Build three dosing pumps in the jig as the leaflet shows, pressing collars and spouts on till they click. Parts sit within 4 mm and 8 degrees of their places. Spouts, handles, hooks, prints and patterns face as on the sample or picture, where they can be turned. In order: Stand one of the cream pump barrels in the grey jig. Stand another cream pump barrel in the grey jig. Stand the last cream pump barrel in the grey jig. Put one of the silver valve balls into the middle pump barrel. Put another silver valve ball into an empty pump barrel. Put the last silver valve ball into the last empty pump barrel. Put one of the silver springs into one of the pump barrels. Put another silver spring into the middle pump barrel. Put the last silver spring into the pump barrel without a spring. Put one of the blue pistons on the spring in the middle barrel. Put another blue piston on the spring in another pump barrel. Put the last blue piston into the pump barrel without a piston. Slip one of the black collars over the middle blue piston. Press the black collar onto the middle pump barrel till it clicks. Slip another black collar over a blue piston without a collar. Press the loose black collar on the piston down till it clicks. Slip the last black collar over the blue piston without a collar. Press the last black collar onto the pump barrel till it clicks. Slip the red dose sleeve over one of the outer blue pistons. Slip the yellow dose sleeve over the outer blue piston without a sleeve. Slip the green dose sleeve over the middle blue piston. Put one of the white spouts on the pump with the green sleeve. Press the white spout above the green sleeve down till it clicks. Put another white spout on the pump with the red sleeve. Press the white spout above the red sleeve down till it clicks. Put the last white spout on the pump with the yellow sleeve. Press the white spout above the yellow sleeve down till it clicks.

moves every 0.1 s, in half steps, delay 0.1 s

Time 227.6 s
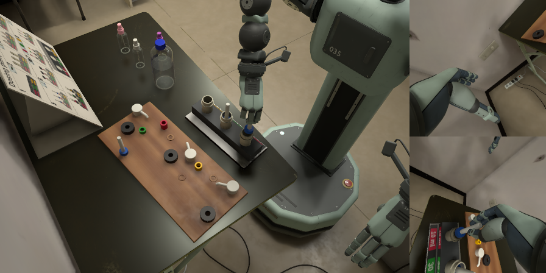C556 R532667380499600501497501400003t513531605i521548606m505545606r492535552e509583460 L577651300499600500573501568081t513510603i518411604m503411605r489410602e661590323

R500500500
hold
hold
hold
R498504503494500498500
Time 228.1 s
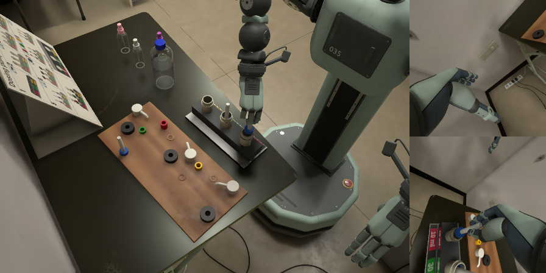C556 R532667379500600502497502400003t513531605i521548606m505545606r492535552e509583460 L577651300499600500573501568081t513510603i518411604m503411605r489410602e661590323

R495510506492500497500t501506498r500500499
R495514506494500498500
R498512503
hold
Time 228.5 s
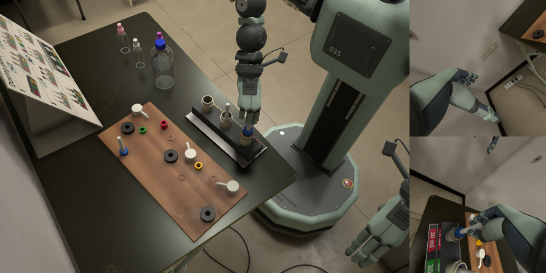C556 R531669380501600498497498400003t513531605i521548606m505545606r492535551e507586462 L577651300499600500573501568081t513510603i518411604m503411605r489410602e661590323

hold
hold
hold
R500510503t501507498i498495498
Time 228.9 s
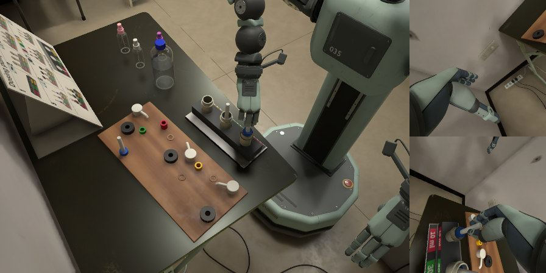C556 R531670380501600497497497400003t513531605i521548606m505545606r492535551e507586462 L577651300499600500573501568081t513510603i518411604m503411605r489410602e661590323

R500522503t501508498i498494498
R502528504t501509498m500497499r500501499
R502526501t501510497r500501498
R502520501i499493497m500496498
